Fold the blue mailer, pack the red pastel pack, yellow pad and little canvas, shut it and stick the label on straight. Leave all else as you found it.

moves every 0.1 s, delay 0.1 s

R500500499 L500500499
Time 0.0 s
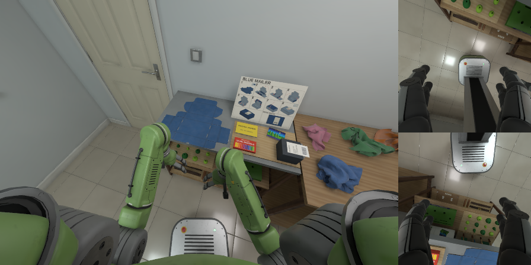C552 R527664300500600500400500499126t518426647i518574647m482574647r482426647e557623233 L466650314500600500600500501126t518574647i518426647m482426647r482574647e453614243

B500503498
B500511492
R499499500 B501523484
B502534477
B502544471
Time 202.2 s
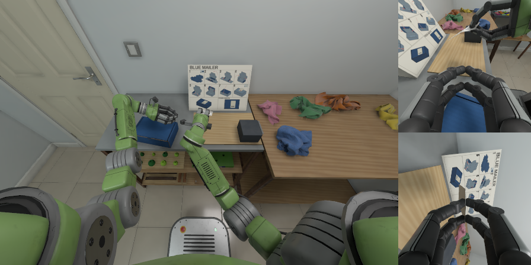C552 R508624377520534592507406533000t518497646i518507646m482505646r482495645e534632262 L466634381588547509511500401000t519507646i518495647m482493646r482506647e431613301

Lt500497499i500504498 B499564502
Ri501475485r501519490 B499562502
Lr500496498 B499560502
B499557502
B499553502
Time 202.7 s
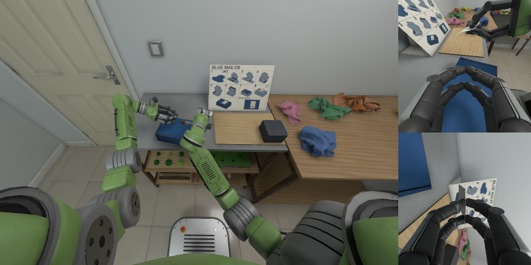C552 R508624377520534592507406533000t518497646i518507646m482505646r482495645e539632262 L466634381588547509511500401000t519507646i518495646m482493646r482506647e435613301

B499547502
Lm500503498 B499542502
B500535501
Lt500498498 B500528501
Lr500497498 B500521501
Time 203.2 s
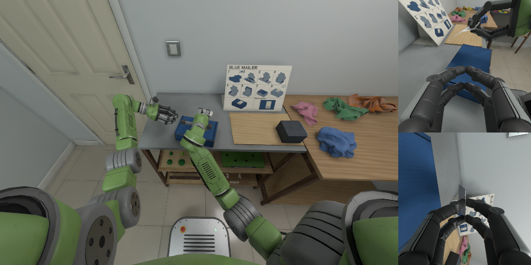C552 R509624377520534592507406533000t518497646i518507646m482505646r482495645e538632262 L466634381588547509511500401000t519507646i518495646m482493646r482506646e434613301

Li500503498 B500513501
Lt500497499
hold
hold
R503505502
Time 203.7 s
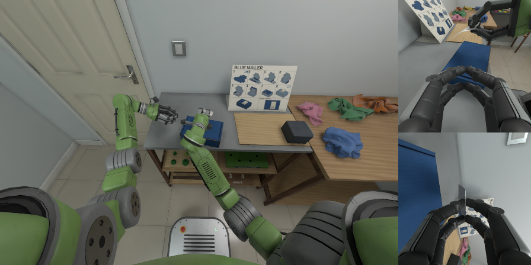C552 R509624377520534592507406533000t518497646i518507646m482505646r482495645e539632262 L467634381588547509511500401000t519508646i518495646m482493646r482506646e436613301

R503510505500501500500 L501499499
R503512506 L511500501500502500500
R503511504 L525500502500504500500
R502512494 L533500503500505500500
R500512484 L534500502500505500500
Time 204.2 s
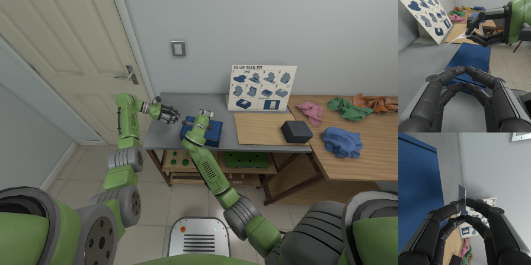C552 R510629379521534592507406533000t518497646i518507646m482505646r482495645e539633262 L471634381588547507508500400000t519507646i518494646m482493646r482506646e437612303

R497511480499500501500 L534499502501505500500
R497512481498500501500 L532500502501505500500
R497512484495500501500 L532500503500504500500t500498499
R497513487492500502500 L532500503500504500500
R498511489489500503500 L532500503500505500500
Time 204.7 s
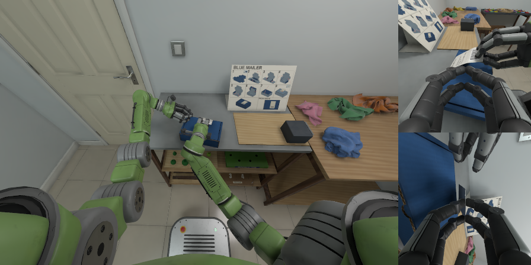C552 R508636371520538590508407537000t518497646i518507646m482505646r482495645e542635257 L488635384588547498498500400000t519507646i518494646m482493646r482506646e444610308

R499510491487500503500 L531501503500505500500
R499509494487500503500 L532501503501504500500
R500508496489501503500 L530505502501504500500
R500504497493501502500 L520515501
L509523500500501501500
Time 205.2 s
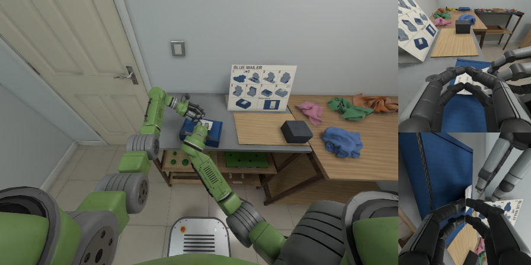C552 R507642367518557580513418555000t518497646i518507646m482505646r482495645e540633259 L505636386588547490489500401000t519508646i518494646m482493646r482506646e452604314

L503522498
L500515498
L499512498
L499511498r500496499
L500512498
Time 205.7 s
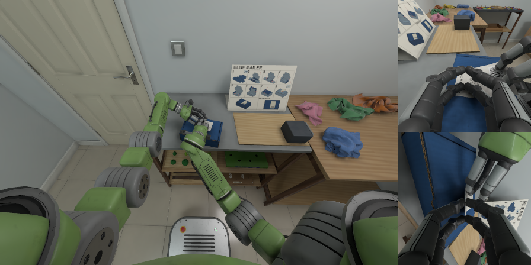C552 R507643366518559579513419557000t518496647i518507646m482506646r482495645e540632260 L508645386588547489488500401000t519508646i518494646m482493646r482507646e453604316

L500512498
L500513497
hold
hold
Rt500509496i500487494m500487494r500509496
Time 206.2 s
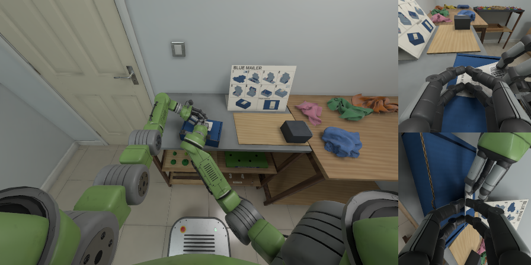C552 R507643368518559579513419557000t518496647i518507646m482506646r482495645e540632261 L507646387588547490488501401000t519508646i518494646m482495645r482508646e453603318

Rt500499500i500499500m500499500r500501500
Ri500501500m500501500r500499500 Lm500502500
Rt500499500i500502500m500501500r500499500
Rt500499499i500502499m500502499r500498499
Rt500498499i500503499m500503499r500498499 Lm500502499r500494498
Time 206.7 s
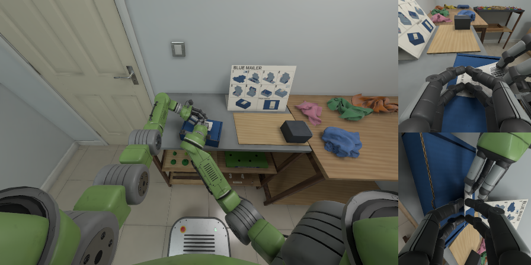C552 R507642368518559579513419557000t518493647i518508646m482507647r482493646e540632261 L507646388588547490488501401000t519508646i518494646m482495645r482508646e453603319

Rt500490499i500509500m500508500r500491500
Rt500484499i500514501m500513500r500483500 Lm500502499
Rt500479498i500518501m500517500r500476499
Rt500477497i500518501m500518500r500473498 Li500504499
Rt500483497i500511500r500478498 Lr500493499
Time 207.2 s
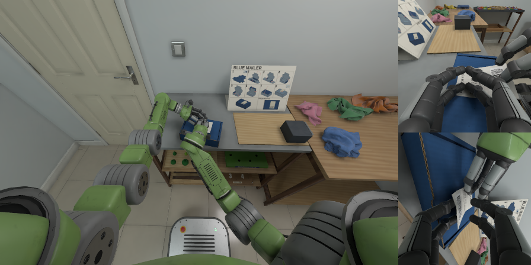C552 R507642368518559579514419557031t518475647i518522646m482520646r482476646e540632261 L507646388588547490488501401000t519508646i518494646m482495645r482508646e453603318

Rt500489497i500505500r500484498 Lm500502500
R499500496499499500500t500495500i500497500m500497500r500493500
Rt500507501i500487498m500487498r500509500 Lt500497499
R499500496t500517499i500479494m500478494r500521497
R500499498t500521498i500476492m500476492r500526494
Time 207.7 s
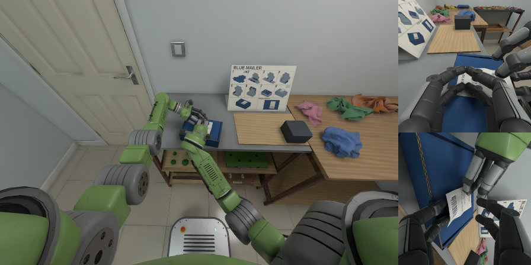C552 R507642368518558579513419557051t518461645i518528646m482527646r482465646e540632261 L507646387588547490489500401000t519508646i518495646m482495645r482508646e453603318

Rt500500501i500512502m500513502r500496501
R501499500t500493503r500486503
R500498500r500481504
Rm500508501r500488502 Lm500503499
hold
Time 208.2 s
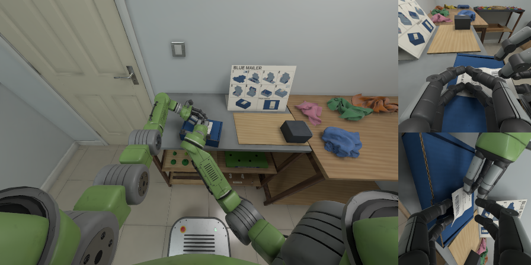C552 R507642368518559579513419557045t518469647i518530646m482529646r482468647e540632261 L507646388588547490489501401000t519508646i518495646m482495645r482508646e453603319

hold
Rr500499499 Li500503498
Rr500500499
Rr500504499 Lt500498499
Rr500505499
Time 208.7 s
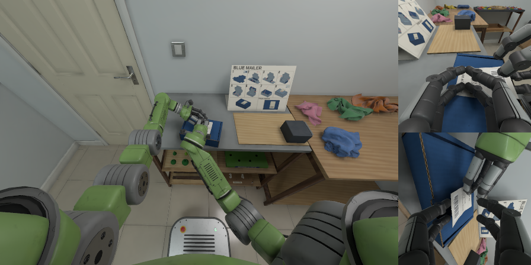C552 R507641367518559579513419557048t518468647i518532647m482532646r482463647e540632261 L507646388588547490489501401000t519507646i518494646m482495645r482508646e453603319

R501501501
R501502503
Rr500501500
R501502502
hold
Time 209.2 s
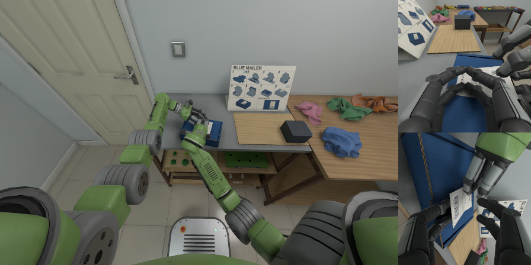C552 R507642368518559579513419557048t518468647i518532647m482532646r482467646e540632262 L507646388588547490489501401000t519508646i518494646m482495645r482508646e453603319

hold
hold
R499499498
R499498495
R498497491
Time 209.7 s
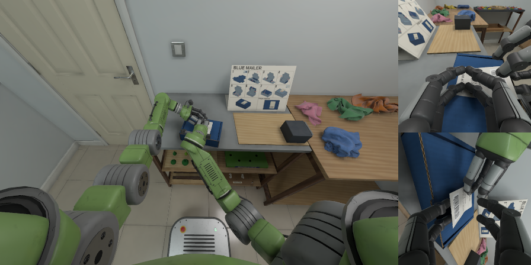C552 R507642367518559579513419557048t518468647i518532647m482532646r482468646e540632261 L507646388588547490489501401000t519508646i518494646m482495645r482508646e453603319

R498495489
R497493486
R496492484
R497494489 Lm500502499
hold
